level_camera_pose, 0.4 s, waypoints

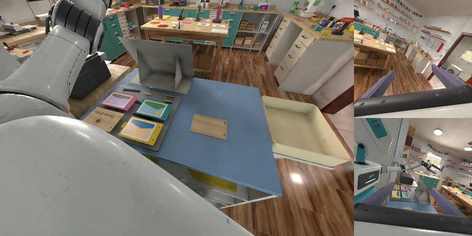R 386 23 92, -82 7 57, 55 -16 82, 128. L 20 -26 763, 71 20 67, 65 -55 -52, 128. Base. Head 34 50. Camera 473, 0 76 65, 100 0 0
R597506273418507557555484582128 L505493441571520567565445448128 B500500500 E500500

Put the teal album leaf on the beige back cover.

R596506273 L501516427521574564598482489128 B499500500
